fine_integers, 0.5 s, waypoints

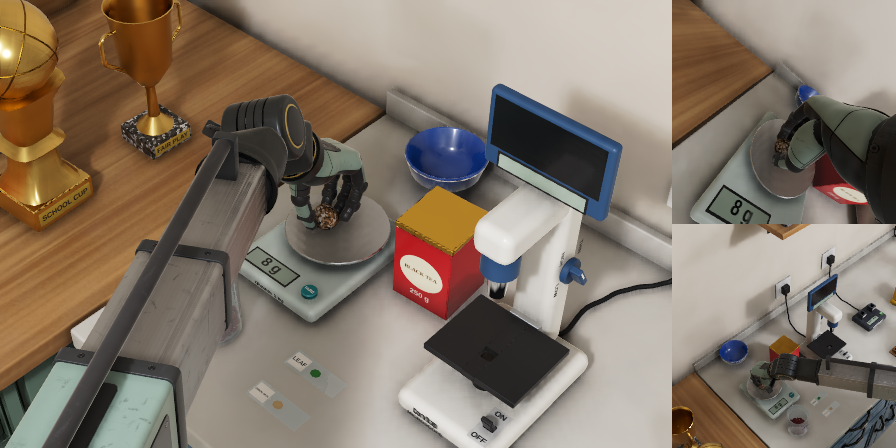R 777 -221 60, 0 -1 -100, 77 -64 0, 22, tips 15 27 124, 22 64 125, 4 66 125, -12 60 122. Camera -237 -211 996, 73 -2 -69, -3 -100 0
77727,-22064,5964,28370,13403,-57,2230,1547,2743,12393,2154,6386,12520,390,6561,12517,-1229,5974,12172

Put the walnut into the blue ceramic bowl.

79830,-24855,8628,28478,13153,-38,748,1659,4041,12044,2044,5484,12330,403,6042,12346,-1229,5784,12172
